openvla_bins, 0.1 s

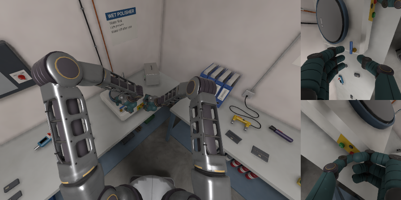R -55 62 1285, -51 16 84, 14 -95 27, 0, tips 0 -2 232, 37 17 173, 0 18 173, -37 17 173. L -241 48 1070, -45 29 85, 58 81 3, 46, tips 0 38 232, 37 -36 234, 0 -36 234, -37 -36 234. Camera 1928, 0 -67 -75

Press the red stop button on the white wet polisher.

128 128 128 128 128 128 0 128 128 128 128 128 128 128 128 128 128 128 128 128 128 128 128 128 128 58 128 128 128 128 128 128 128 128 128 128 128 128
